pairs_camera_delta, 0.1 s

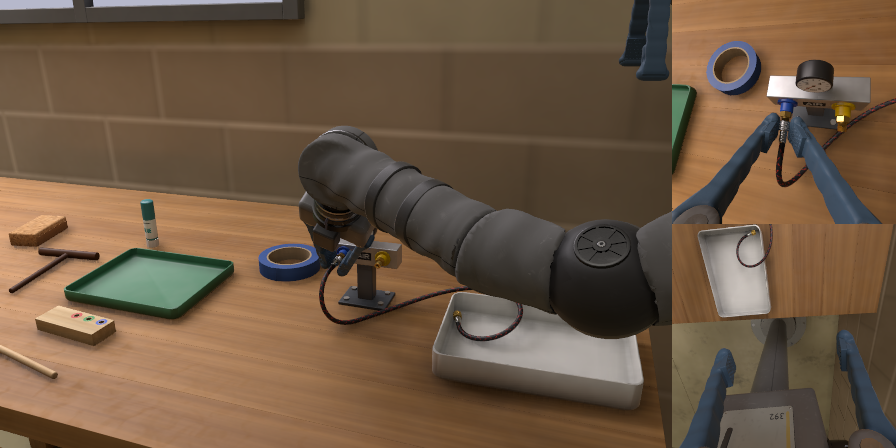R 396 -207 806, 3 93 36, 26 -35 90, 124. L 1 57 958, -1 51 86, 89 39 -22, 12. Camera 485, -3 -93 -36

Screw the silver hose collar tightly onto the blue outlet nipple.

R: position x=+0 y=+0 z=+0 rotation rx=+0.1 ry=+0.0 rz=+0.0 | L: position x=-1 y=+2 z=+0 rotation rx=+8.3 ry=-7.7 rz=+19.1 grip=-12
